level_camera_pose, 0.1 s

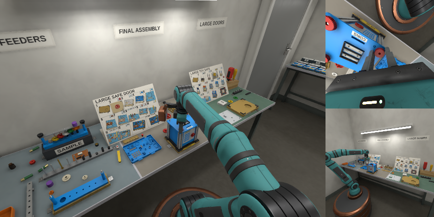R 107 602 686, 1 100 0, -18 0 -98, 31. Base. Camera 771, 1 56 83, 100 -1 0
R527650421501600500482500402031 B500500500

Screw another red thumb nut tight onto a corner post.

R527650422500600500511500401031
